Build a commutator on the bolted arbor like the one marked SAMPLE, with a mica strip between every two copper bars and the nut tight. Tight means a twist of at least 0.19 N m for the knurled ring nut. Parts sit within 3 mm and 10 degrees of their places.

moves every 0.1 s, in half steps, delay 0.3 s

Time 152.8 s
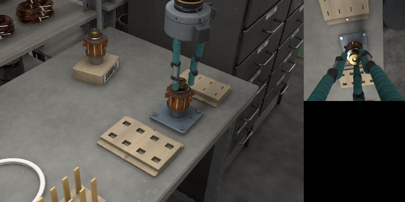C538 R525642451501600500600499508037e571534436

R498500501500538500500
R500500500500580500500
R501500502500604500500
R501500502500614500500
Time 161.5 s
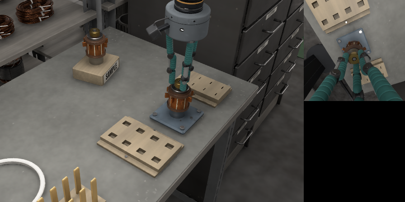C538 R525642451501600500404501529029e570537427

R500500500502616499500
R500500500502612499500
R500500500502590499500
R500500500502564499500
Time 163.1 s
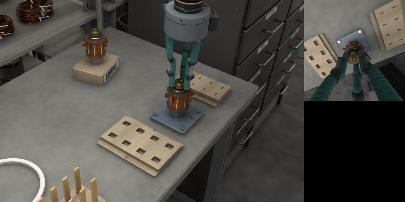C538 R526643451501600500529500596029e569540424

R501498502500388500500
R501500502500386500500
R500500500499384498500
R500500500499386498500
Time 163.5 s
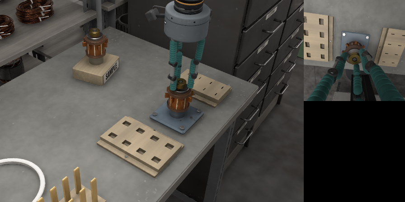C538 R525643451501600500475500597037e569539425

R500500500499386498500e499498503
R500500500498386501500
R499500498498384501500
R501500502499384498500
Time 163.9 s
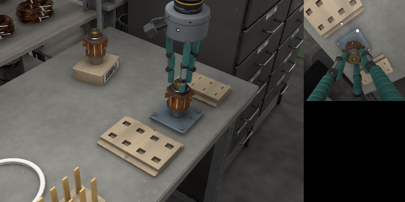C538 R526643451501600501406501534037e569537427

R501500502499386498500
R500500500497386499500
R499500498498386501500
R500500500500384500500
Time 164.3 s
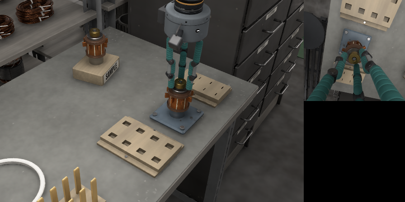C538 R526643451501600501408501460037e570536428

R500500500499386498500
R500500500499386498500
R500500500497386499500
R500500500497384499500
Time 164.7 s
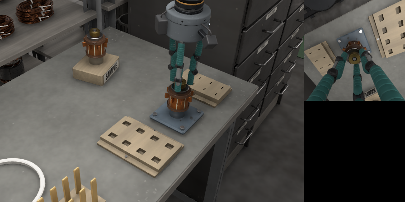C538 R526643451501600501481501402037e570535430

R500500500500384500500
R500500500500386500500
R500500500499386498500
R501500502499386498500
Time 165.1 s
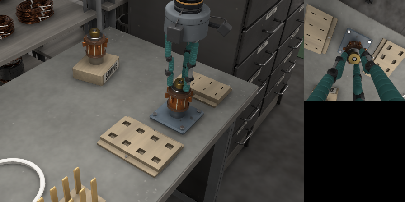C538 R525643451501600500563500422037e570534433

R501500502497386499500e502500506
R500500500498390501500
R499500498500408500500
R500500500500438500463
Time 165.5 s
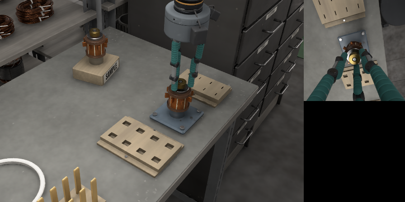C538 R525643451501600501599499486037e571534436

R500500500500488500500
R500500500500538500500
R500500500500580500500
R500500500500604500500
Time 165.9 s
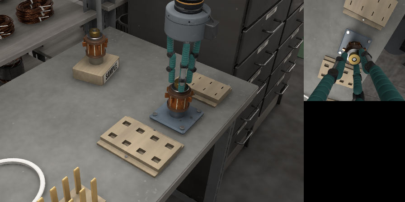C538 R526643451501600500586499552033e572534437

R500500500500614500500
R500500500500616500500
R500500500501616502500
R500500500501614502500
